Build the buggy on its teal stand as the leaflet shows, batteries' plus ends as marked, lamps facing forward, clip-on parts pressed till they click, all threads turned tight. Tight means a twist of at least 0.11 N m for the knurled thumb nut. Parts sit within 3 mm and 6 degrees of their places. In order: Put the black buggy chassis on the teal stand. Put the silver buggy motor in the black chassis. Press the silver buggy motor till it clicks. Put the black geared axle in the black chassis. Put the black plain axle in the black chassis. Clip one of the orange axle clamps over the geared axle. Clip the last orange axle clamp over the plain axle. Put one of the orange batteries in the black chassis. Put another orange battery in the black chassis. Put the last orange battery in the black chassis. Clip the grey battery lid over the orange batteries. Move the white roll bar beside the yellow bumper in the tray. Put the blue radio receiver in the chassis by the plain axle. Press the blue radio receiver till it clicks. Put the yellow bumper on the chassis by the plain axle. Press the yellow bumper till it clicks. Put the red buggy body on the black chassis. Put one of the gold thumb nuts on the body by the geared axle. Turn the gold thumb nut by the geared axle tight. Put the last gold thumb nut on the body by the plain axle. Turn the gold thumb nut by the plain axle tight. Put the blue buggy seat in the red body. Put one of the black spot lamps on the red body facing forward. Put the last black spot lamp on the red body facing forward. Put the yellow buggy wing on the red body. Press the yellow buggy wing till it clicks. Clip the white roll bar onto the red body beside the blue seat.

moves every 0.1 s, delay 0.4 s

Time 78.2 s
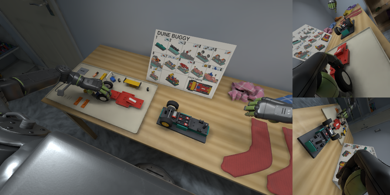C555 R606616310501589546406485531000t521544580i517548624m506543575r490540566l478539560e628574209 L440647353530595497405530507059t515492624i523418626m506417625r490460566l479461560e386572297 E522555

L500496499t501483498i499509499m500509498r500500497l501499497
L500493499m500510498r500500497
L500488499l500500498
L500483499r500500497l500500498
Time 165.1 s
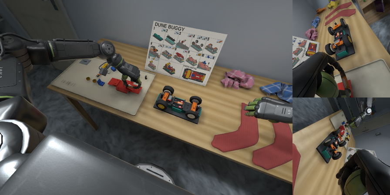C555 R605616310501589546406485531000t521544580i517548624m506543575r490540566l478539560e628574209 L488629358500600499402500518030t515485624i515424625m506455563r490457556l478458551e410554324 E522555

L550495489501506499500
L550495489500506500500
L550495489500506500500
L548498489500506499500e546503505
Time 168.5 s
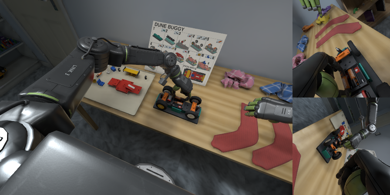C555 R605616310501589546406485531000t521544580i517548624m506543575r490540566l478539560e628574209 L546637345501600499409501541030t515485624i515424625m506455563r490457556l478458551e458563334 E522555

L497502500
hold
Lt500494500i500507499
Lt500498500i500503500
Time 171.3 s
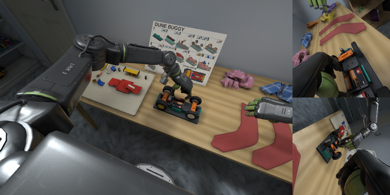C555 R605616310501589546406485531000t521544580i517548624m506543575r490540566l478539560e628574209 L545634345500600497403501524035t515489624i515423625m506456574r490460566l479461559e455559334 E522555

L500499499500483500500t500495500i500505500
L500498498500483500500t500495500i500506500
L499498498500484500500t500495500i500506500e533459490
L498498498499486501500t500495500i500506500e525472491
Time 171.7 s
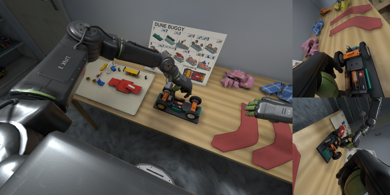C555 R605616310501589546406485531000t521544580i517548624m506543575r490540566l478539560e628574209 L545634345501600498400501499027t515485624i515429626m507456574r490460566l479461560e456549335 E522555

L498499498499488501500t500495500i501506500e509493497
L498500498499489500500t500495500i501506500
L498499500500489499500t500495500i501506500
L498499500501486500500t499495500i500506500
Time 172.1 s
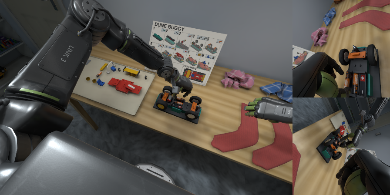C555 R605616310501589546406485531000t521544580i517548624m506543575r490540566l478539560e628574209 L545634345501600499402500479019t515479624i515435626m507456574r490460566l479461560e466534331 E522555

L499498500501484500500t499495500i500506500
L500498499500483500500t500495500i501506500
L500499499500483500500t500495500i501505499e501510501
L499499499500482500500t500495500
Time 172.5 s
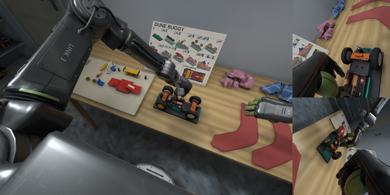C555 R605616310501589546406485531000t521544580i517548624m506543575r490540566l478539560e628574209 L545634345501600498407500462009t515474624i516442626m507456574r490460566l479461560e460540334 E522555

L499498500501482500500t500495500
L498499499500483501500t500495500
L499498499500483501500t500494500
L499499499500483500500t500493500e513502498
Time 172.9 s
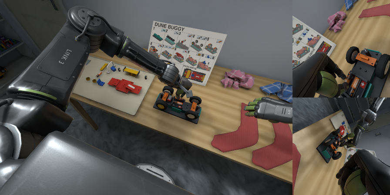C555 R605616310501589546406485531000t521544580i517548624m506543575r490540566l478539560e627574209 L545634345501600499420500440000t515468624i517451625m507456574r490460566l479461560e459546334 E522555

L499499499500483500500t500493499
L499499499500483501500t500496499i499499501
L499498499500485500500t500498499i499498501
L498500499501491500500t501496499i500501500
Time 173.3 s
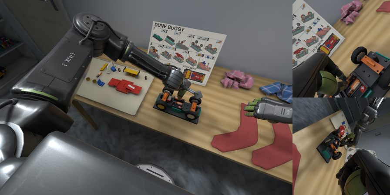C555 R605616310501589546406485531000t521544580i517548624m506543575r490540566l478539560e628574209 L545634345500600499438499421000t515464625i517452625m507456574r490460566l479461560e462548334 E522555

L499499500t501494498i501505498m500500498r500500498l500500498
Lt501492497i501508497m500500497r500500497l500500497
Lt501496499i501504499m500500497r500500497l501500497
Lt501497499i500499500m500500498r500499498l500499498
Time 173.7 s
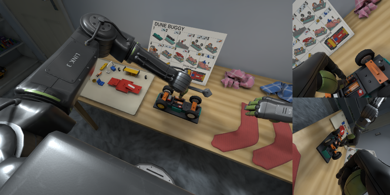C555 R605615310501589546406485531000t521544580i517548624m506543575r490540566l478539560e627573209 L545633345501600499458500409000t514461625i517448626m507456574r490460566l479461560e466548333 E522555

Lm500501500r500499500l500499500
Lm500500501r500500501l500500501
hold
Lm500500501r500500501l500501501
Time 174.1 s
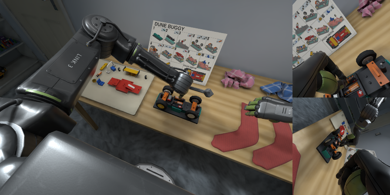C555 R605615310501589546406485531000t521544580i517548624m506543575r490540566l478539560e628573209 L545633345500600500458500409000t515462625i517451625m507457571r490459563l479460557e466548333 E522555

Ll500500501
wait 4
Lt500497499
hold
hold
Lt501496499i500499500
hold
hold
hold
Ll500500499
hold
hold
hold
Ll501500500
hold
hold
hold
Li500498500
Lt500497498
hold
Lt500496498i500499500m500500499r500500499
Lt500495499i500500499m500500498r500500498l500500499
L498501500m500500497l500500498
L497506502499500500500t501495499r500499498l500499498
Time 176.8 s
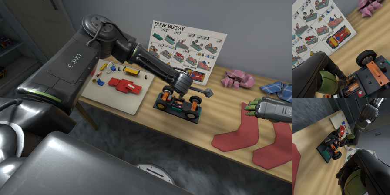C555 R605615310501589546406485531000t521544580i517548624m506543575r490540566l478539560e628573209 L545633345500600500458500409000t514463624i518452625m507457572r490459564l479461558e466548333 E522555

L496510503499499501500m500500498r500499498
L497509502i501499500
L499507500
L498508499t501491497i501506497
L498510499i500503498m500499499r500500498l500500499
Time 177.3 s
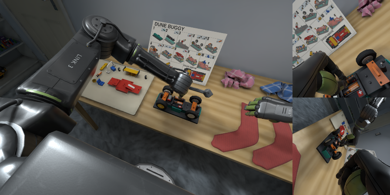C555 R605615310501589546406485531000t521544580i517548624m506543575r490540566l478539560e628573209 L545635346500600499458499409000t514463624i518452624m507457569r490459562l479460556e466550333 E522555

L499511498t501489497i500504498m500499498l500500498
L499511498t502490498i501505498m500500497r500499497
L499514497m500500498
L499516497t502489497
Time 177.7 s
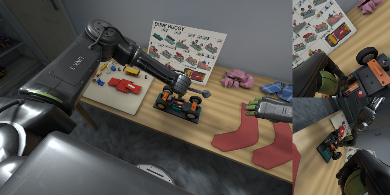C555 R605615310501589546406485531000t521544580i517548624m506543575r490540566l478539560e628574209 L545637347500600499459499409000t514464624i518454624m507456568r490459561l479460555e467552334 E522555

Li500504498
hold
hold
L498517495
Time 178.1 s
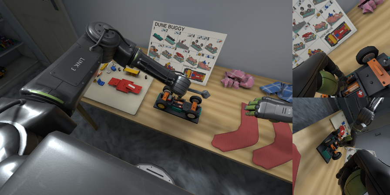C555 R605615310501589546406485531000t521544580i517548624m506543575r490540566l478539560e628574210 L545638348500600500459500409000t514465625i519455623m507456566r490458558l479460553e468553334 E522555

L498519494
hold
L498518494e503507499
L497514496e503504499
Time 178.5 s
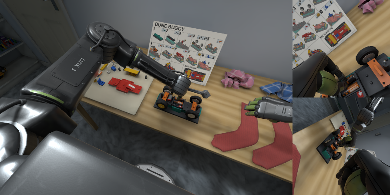C555 R606615310501589546406485531000t521544580i517548624m506543575r490540566l478539560e628574210 L546638348500600500459500409000t513465625i518456623m507456566r490458558l479460553e468553334 E522555

L497510497
L498506499
L498501500
L498497500
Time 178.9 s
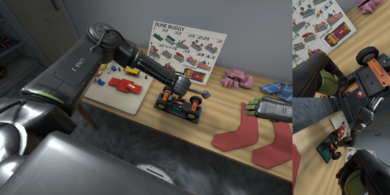C555 R605615310501589546406485531000t521544580i517548624m506543575r490540566l478539560e628574210 L546638347500600499459500409000t513465625i518456623m507456566r490458558l479460553e468552334 E522555

L498492500t502487497i500504498
L498487498i500501500
L498484496t502489497i500501500
L498488497t502490498i500500501m500500501r500501501
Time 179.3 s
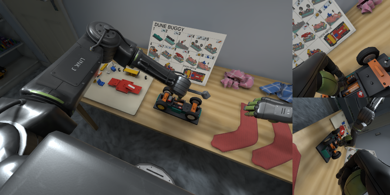C555 R605616310501589546406485531000t521544580i517548624m506543575r490540566l478539560e628574210 L545638346499600499459498409000t514465625i518456623m507456566r490458558l479460553e467552334 E522555

Lt502493498m500500502r500501502l500500501
L499499499t502493498m500500503r500501503l500500502
Lt502495499i500501500m500500503r500501503l500501503
Li500502500m500501503r500501503
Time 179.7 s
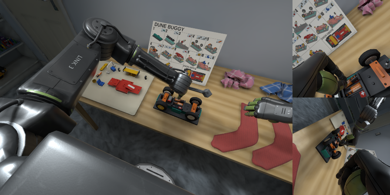C555 R605616310501589546406485531000t521544580i517548624m506543575r490540566l478539560e627574209 L545633345499600499459499409000t513462625i517452624m507456566r490458558l479460553e466549333 E522555

Li500501500
L499499499t502495498i500503499m500500501
Lt502496499i500502500l501500500
Lt502495499i501504499r499499499
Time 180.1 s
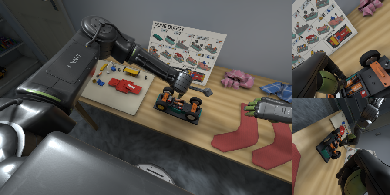C555 R605616310501589546406485531000t521544580i517548624m506543575r490540566l478539560e627574209 L544633345499600499459499409000t513461625i517451625m507456570r491460562l478461556e466549333 E522555

L501501499t502495499m500500499l501499499
L505506498500501499500t502496499i501501500e508504499
L507509496i500502499e509507498
L508510496e508513498
L506509497501501500500t501497499i500501500l500501501e506516498
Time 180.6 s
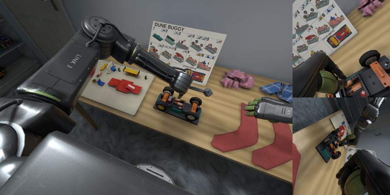C555 R605616310501589546406485531000t521544580i517548624m506543575r490540566l478539560e628574209 L545634345500600499459499409000t514461625i517450625m507456570r490459562l479460556e466549333 E522555

L502507499t501498499i500498501m500500502r500501502l500501502e502513499
L499506500m500500503e501511499
L498509499t502491497i501508497
L498510501i501510496m500500498r500499498l500499498
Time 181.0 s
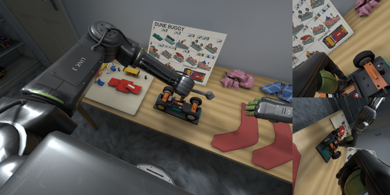C555 R605616310500589546406485531000t521544580i517548624m506543575r490540566l478539560e627574209 L548638344500600499458499409000t513462625i517452625m507456569r490459562l479460556e469554333 E522555

L498513501r500500497
L498512501m500500497r500500497
Lt503489497i501508497m500500497r500500497l501499498
Lt504488497i502509497m500500497l501499498
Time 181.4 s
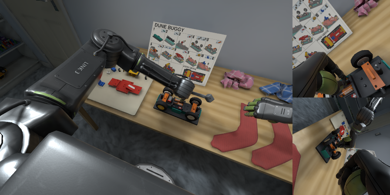C555 R605616310501589546406485531000t521544580i517548624m506543575r490540566l478539560e628574210 L549640344500600500457500410000t513463624i517452625m507456572r490460563l478461557e469557333 E522555

Lm500500497r500499497l501499498
Lm500500497l500499498
L496512501m500500497r500499498l500500498
L495514502
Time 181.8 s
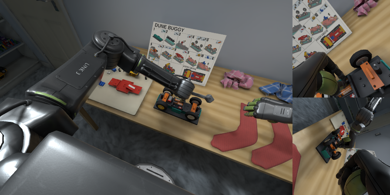C555 R605616311501589546406485531000t521544580i517548624m506543575r490540566l478539560e628574211 L550640345500600500457500410000t512463624i517453624m507456567r490459560l479459554e470558334 E522555

L494515502
L493517502t503488497m500499499r500499499l500499499
L493518502e495513500
hold
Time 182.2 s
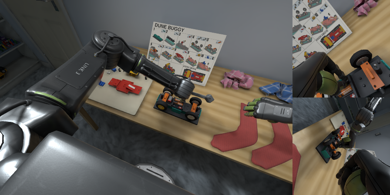C555 R605616311501589546406485531000t521544580i517548624m506543575r490540566l478539560e628574211 L550640345501600500457500410000t513463624i519454624m507456564r490458557l478459552e470558334 E522555

L494515502
L496511502e498509499
L498506502e498509499
L499502502e501505499
